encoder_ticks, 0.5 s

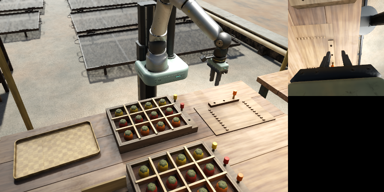R joints 17 21 41 109 -16 56 122, 479 133 149, 0 0 -100, -100 2 0, 36. Torso joints 467. Base. Camera 1298 -570 802, -75 29 -59, 36 93 -1
2238,2284,2511,3287,1865,2690,3439,36,467,0,0,2048

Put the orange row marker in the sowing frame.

2052,2414,2485,3140,1794,2728,3598,36,466,0,0,2048
